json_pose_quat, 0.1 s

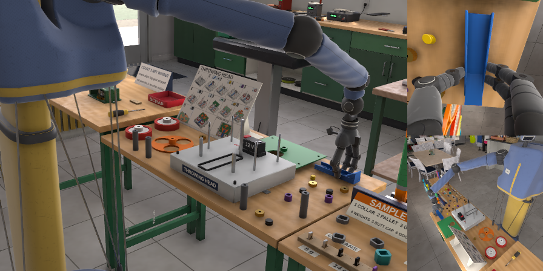R 871 -524 789, 0 0 -100, 99 12 0, 40, tips 0 -32 176, 15 31 178, -15 31 178. Base. Camera -515 -1518 1548, 55 75 -36, 81 -58 3
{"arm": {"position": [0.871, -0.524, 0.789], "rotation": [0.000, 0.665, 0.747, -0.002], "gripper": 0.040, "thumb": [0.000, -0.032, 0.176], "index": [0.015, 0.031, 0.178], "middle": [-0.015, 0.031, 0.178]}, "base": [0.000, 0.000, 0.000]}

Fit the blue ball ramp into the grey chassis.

{"arm": {"position": [0.861, -0.514, 0.824], "rotation": [-0.001, 0.645, 0.764, -0.002], "gripper": 0.025, "thumb": [0.000, -0.014, 0.171], "index": [0.015, 0.016, 0.174], "middle": [-0.015, 0.016, 0.174]}}
